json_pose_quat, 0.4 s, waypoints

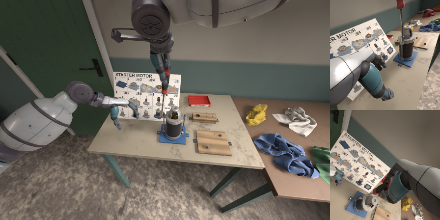R 650 51 368, 0 -16 -99, 100 -3 1, 11, tips 20 37 152, 25 82 155, 9 55 79. L 618 244 126, -18 -25 -95, -81 58 0, 84, tips 22 -6 153, 34 -110 155, 9 -110 154. Base. Camera 205 8 611, 72 7 -69, 9 -100 0
{"right": {"position": [0.650, 0.051, 0.368], "rotation": [0.057, 0.714, 0.695, -0.055], "gripper": 0.011, "thumb": [0.020, 0.037, 0.152], "index": [0.025, 0.082, 0.155], "middle": [0.009, 0.055, 0.079]}, "left": {"position": [0.618, 0.244, 0.126], "rotation": [0.139, 0.451, -0.879, 0.072], "gripper": 0.084, "thumb": [0.022, -0.006, 0.153], "index": [0.034, -0.110, 0.155], "middle": [0.009, -0.110, 0.154]}, "base": [0.000, 0.000, 0.000]}

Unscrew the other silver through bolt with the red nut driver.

{"right": {"position": [0.650, 0.051, 0.367], "rotation": [0.069, 0.399, 0.914, -0.025], "gripper": 0.000, "thumb": [0.026, 0.078, 0.134], "index": [0.031, 0.040, 0.135]}, "left": {"rotation": [0.139, 0.451, -0.879, 0.071], "gripper": 0.085, "thumb": [0.022, -0.005, 0.153], "middle": [0.009, -0.111, 0.154]}}
